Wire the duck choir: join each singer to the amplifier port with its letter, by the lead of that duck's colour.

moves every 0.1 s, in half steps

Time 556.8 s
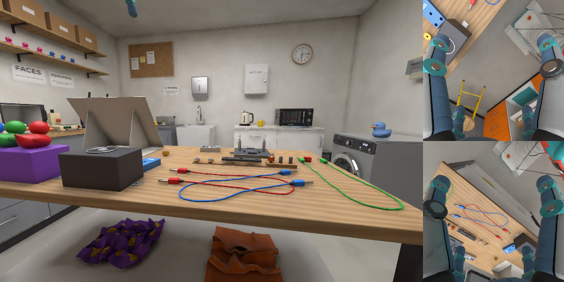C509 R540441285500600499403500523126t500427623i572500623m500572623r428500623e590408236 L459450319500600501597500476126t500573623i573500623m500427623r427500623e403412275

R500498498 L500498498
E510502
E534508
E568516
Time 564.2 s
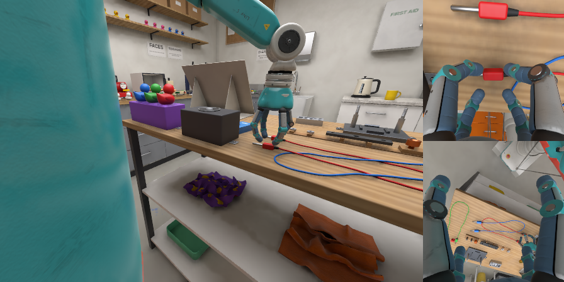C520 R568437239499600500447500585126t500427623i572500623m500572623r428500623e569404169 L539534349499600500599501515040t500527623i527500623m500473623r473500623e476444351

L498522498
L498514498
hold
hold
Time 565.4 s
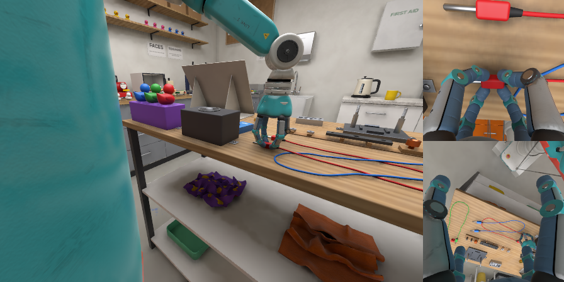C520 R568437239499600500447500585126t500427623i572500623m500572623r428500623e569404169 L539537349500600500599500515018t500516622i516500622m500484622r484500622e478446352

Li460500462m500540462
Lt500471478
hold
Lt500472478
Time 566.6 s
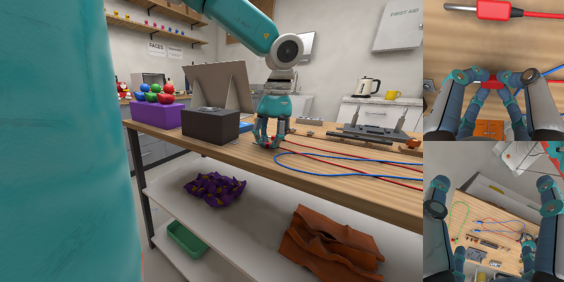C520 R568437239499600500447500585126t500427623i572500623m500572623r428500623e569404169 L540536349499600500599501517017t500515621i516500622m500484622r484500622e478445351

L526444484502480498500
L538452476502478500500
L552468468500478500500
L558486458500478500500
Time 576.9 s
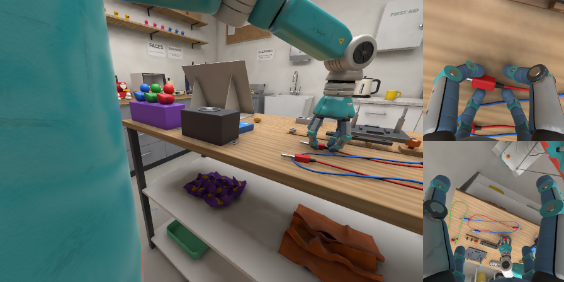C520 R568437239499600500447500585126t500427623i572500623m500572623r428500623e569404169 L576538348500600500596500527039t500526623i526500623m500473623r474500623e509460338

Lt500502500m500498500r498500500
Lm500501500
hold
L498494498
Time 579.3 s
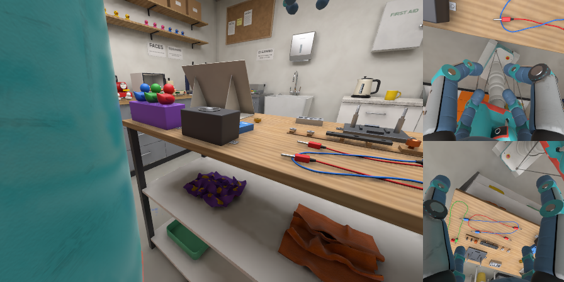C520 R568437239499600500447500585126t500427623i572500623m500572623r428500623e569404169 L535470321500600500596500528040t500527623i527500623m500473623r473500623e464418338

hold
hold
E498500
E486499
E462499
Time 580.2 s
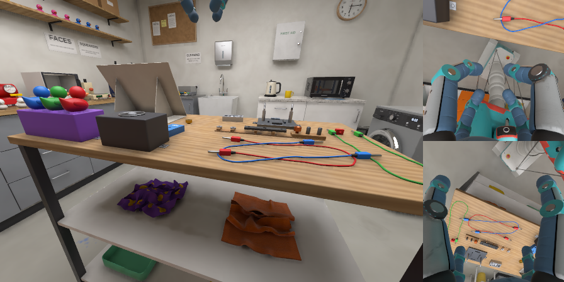C520 R558436264499600500419500559126t500427623i572500623m500572623r428500623e585403200 L497469328499600500579500561040t500527623i527500623m500473623r473500623e426418318

E344496
E343496
E352496
E369497
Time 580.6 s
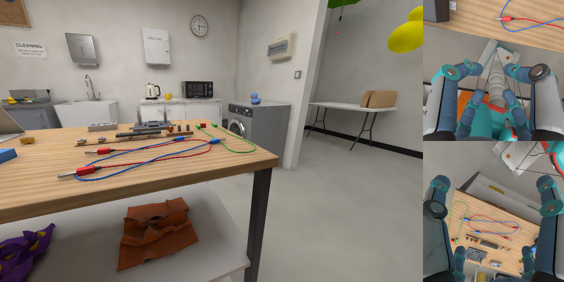C518 R523439293500600499400500495126t500427623i572500623m500572623r428500623e585405260 L435472305499600500523500597040t500527623i527500623m500473623r473500623e386420251

E395498
E427498
hold
hold
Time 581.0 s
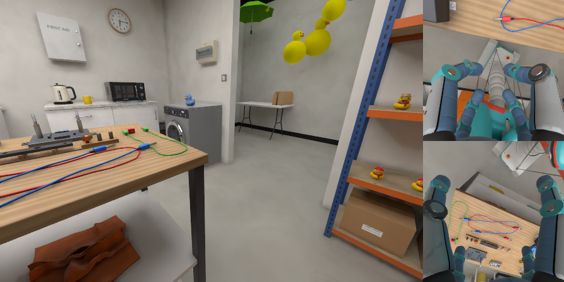C518 R493435293500600499409500459126t500427623i572500623m500572623r428500623e563401285 L407467272500600500486500599040t500527623i527500623m500473623r473500623e381416205

hold
hold
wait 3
E506501
E527503
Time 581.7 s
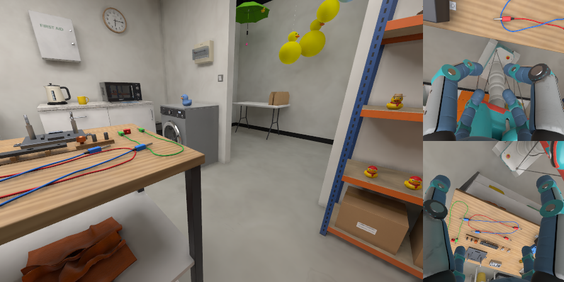C518 R492435293500600499409500458126t500427623i572500623m500572623r428500623e562401286 L406467270500600500484500599040t500527623i527500623m500473623r473500623e382416202

E556505
E581506
E588507
E572506
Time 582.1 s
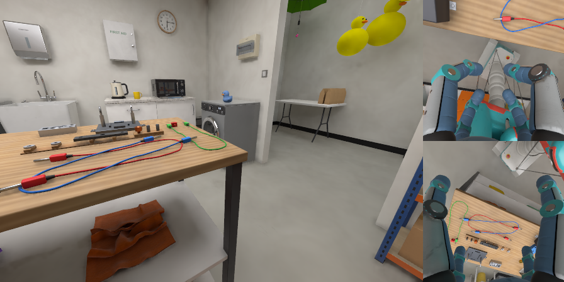C519 R514436294500600499402500478126t500427623i572500623m500572623r428500623e581403272 L426469290499600500506500600040t500527623i527500623m500473623r473500623e387417229

hold
hold
hold
hold
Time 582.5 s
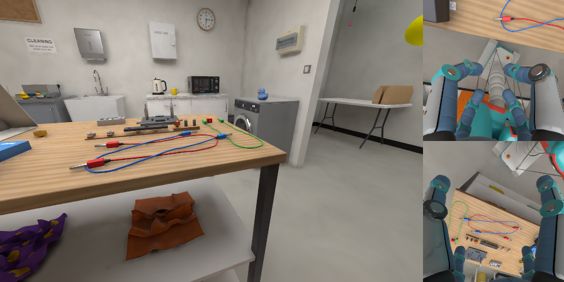C520 R525438294500600499400500497126t500427623i572500623m500572623r428500623e586405259 L437471307499600500525500597040t500527623i527500623m500473623r473500623e387420254

hold
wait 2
B500500498
B501500489
B501500474
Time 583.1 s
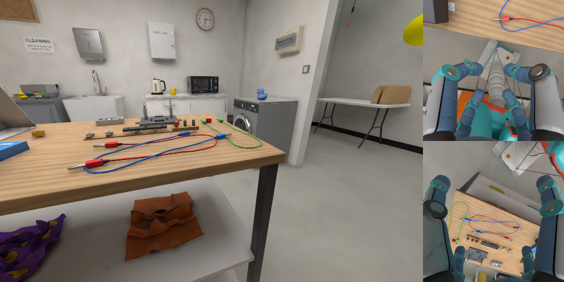C520 R526438293500600499400500498126t500427623i572500623m500572623r428500623e586405259 L438471308500600500526500597040t500527623i527500623m500473623r473500623e387420255

L502496500 B501500459
B502498448
R502498500 L502498500 B503497439
L502500504 B503496431
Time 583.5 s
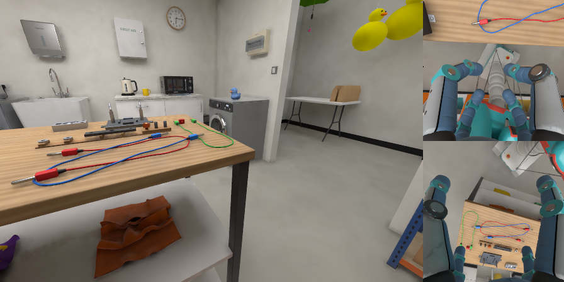C520 R530436290500600499400500501126t500427623i572500623m500572623r428500623e589402256 L443468306499600500528500596040t500527623i527500623m500473623r473500623e390417252

R502498500 B503494427
B503492428
B503489432
B503487436
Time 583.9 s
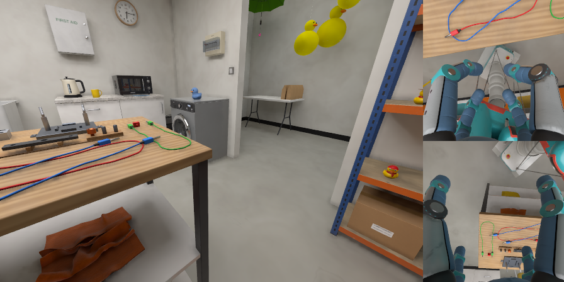C520 R525434292500600499400500503126t500427623i572500623m500572623r428500623e583401257 L438466311499600500530500595040t500527623i527500623m500473623r473500623e384415258

B504485443
B503483453
B503481467
L497498496 B502480478
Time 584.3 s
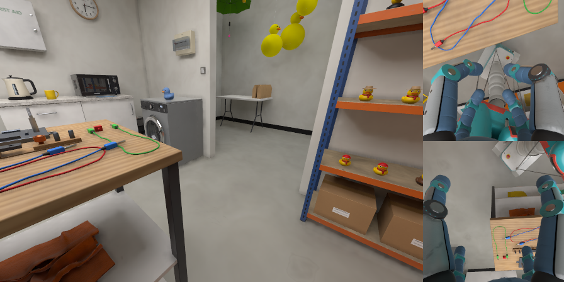C520 R528434292500600499400500501126t500427623i572500623m500572623r428500623e587401257 L441467309499600500528500596040t500527623i527500623m500473623r473500623e389415257

B501479491
B505478492
B513478481
B524478480
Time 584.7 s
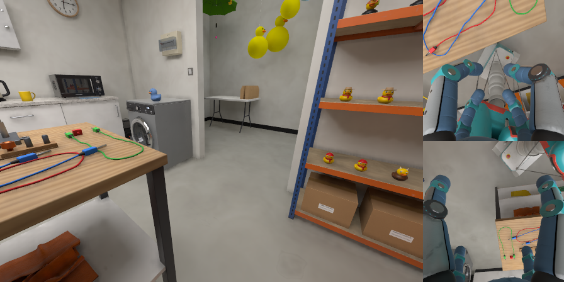C520 R527438292500600500400500501126t500427623i572500623m500572623r428500623e586405256 L440471309499600500528500596040t500527623i527500623m500473623r473500623e387420257

B533478475
B542478466
B549477457
B554477450
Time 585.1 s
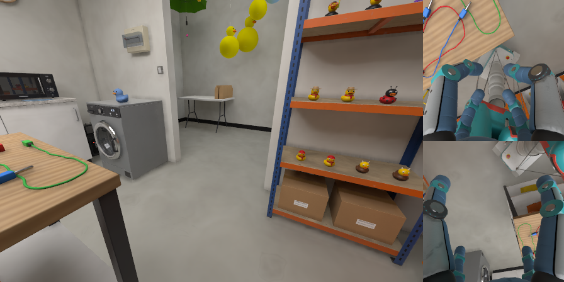C520 R530439293500600499400500502126t500427623i572500623m500572623r428500623e588406255 L443472311500600500530500596040t500527623i527500623m500473623r473500623e389420255

B557476445
B559475444
B558474447
B555473450
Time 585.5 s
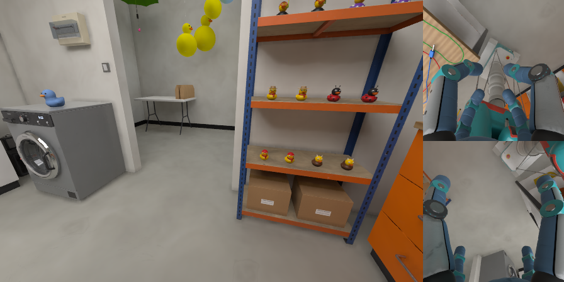C520 R529437295500600499400500502126t500427623i572500623m500572623r428500623e587404257 L442470313499600500530500595040t500527623i527500623m500473623r473500623e388418257

B551471457
B544470466
B535469477
B525467489
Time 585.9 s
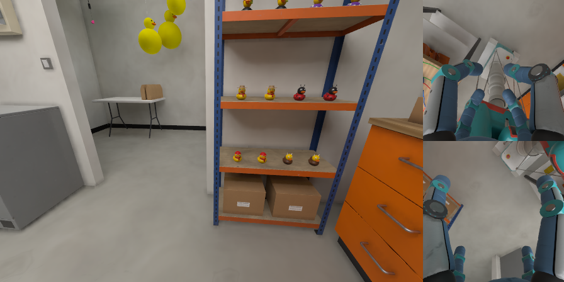C521 R530437293500600499400500500126t500427623i572500623m500572623r428500623e590404255 L443470309499600499528501596040t500527623i527500623m500473623r473500623e391418254

L500494492 B515466502
B505465515
B502464526
R496496494 L496496492 B505465525
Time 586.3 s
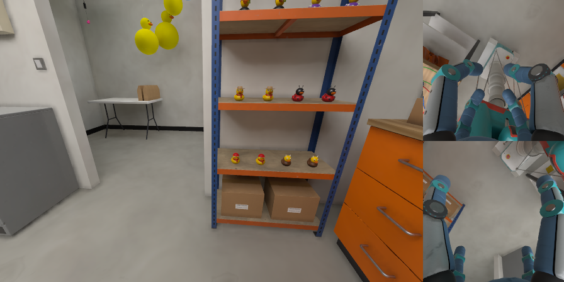C520 R526437293500600500400500499126t500427623i572500623m500572623r428500623e587405258 L439470308500600500526500596040t500527623i527500623m500473623r473500623e389419256

Le502494496 B512466532
B518467546
B524468560
B531470569
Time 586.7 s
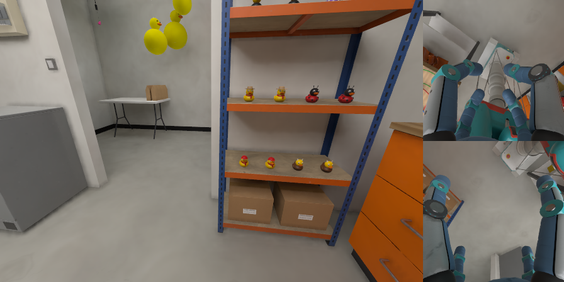C520 R525436294500600499400500498126t500427623i572500623m500572623r428500623e587403257 L438469308499600500526500597040t500527623i527500623m500473623r473500623e389416256

L498496498500498500500 B536473577
R498500506 B541475584
B547478592
B551481596
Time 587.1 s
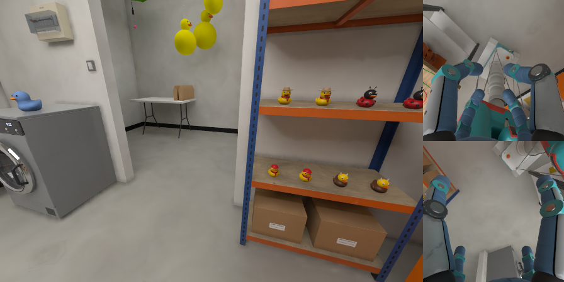C520 R525437296500600500400500498126t500427623i572500623m500572623r428500623e586404257 L437470309499600500524500597040t500527623i527500623m500473623r473500623e388417257

R498498502 L498500502 B555485602
B558489606
B561493608
L498498500 B564497610
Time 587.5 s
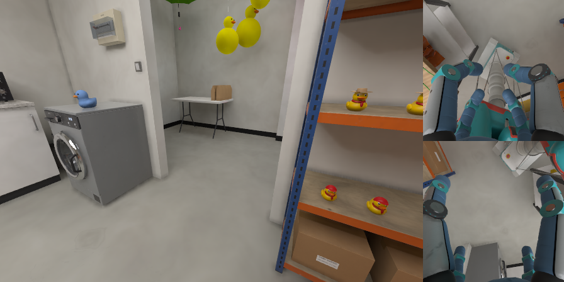C520 R528436297500600499400500497126t500427623i572500623m500572623r428500623e590403257 L440469309499600500524500597040t500527623i527500623m500473623r473500623e392416256

R498498500500498500500 B567502612
B569506611
B569509605
B570512593
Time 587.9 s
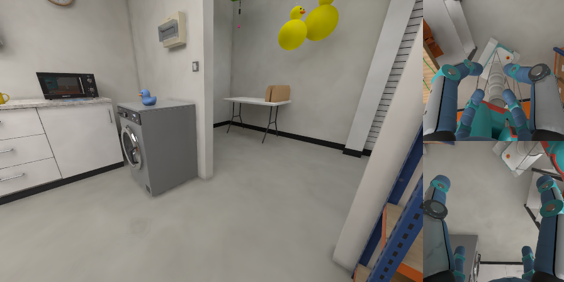C520 R522437298500600499400500494126t500427623i572500623m500572623r428500623e586404258 L434469308499600500521500598040t500527623i527500623m500473623r473500623e387417255

B570514579
B570516566
B567517557
R500498498500502500500 L500498500 B564518553
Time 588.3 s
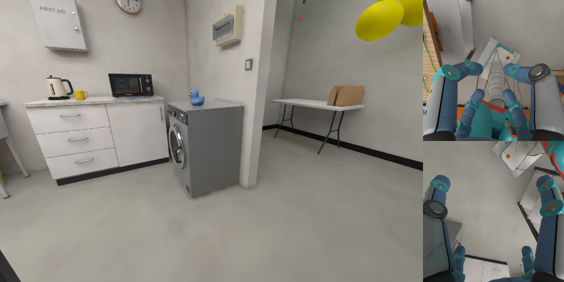C520 R524439299500600499400500496126t500427623i572500623m500572623r428500623e586406259 L436472312499600500524501597040t500527623i527500623m500473623r473500623e388419258

B560520547
L500498500 B556521542
B551522538
B546523533
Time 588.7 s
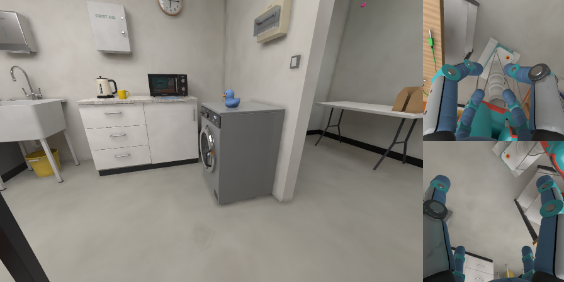C521 R524437294500600499400500498126t500427623i572500623m500572623r428500623e585404255 L437470308499600500525500597040t500527623i527500623m500473623r473500623e387418255

B540525526
B534526519
B528527512
B522528505
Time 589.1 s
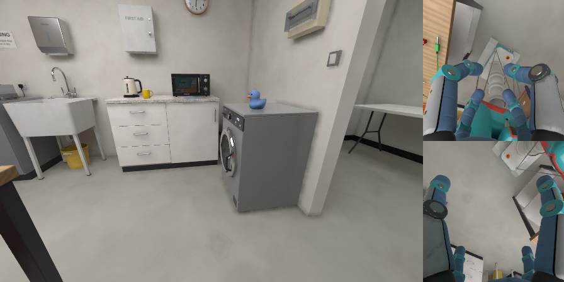C520 R521440290500600499400500498126t500427623i572500623m500572623r428500623e582407253 L433473304499600500525501597040t500527623i527500623m500473623r473500623e384421251

L500496496 B515529498
R502496494 B507530490
hold
L502496494500502500500 B499531483
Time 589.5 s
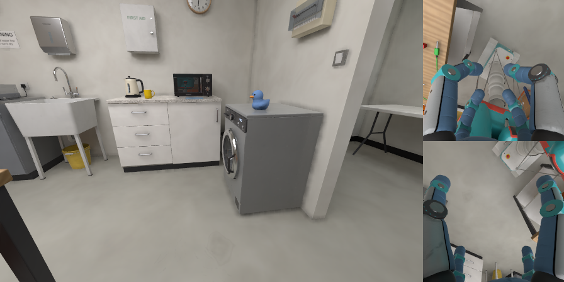C520 R522439291500600499400500502126t500427623i572500623m500572623r428500623e581406255 L435472309499600500529501596040t500527623i527500623m500473623r473500623e383419258

B500529497
B504529500
B508529497
B512530493
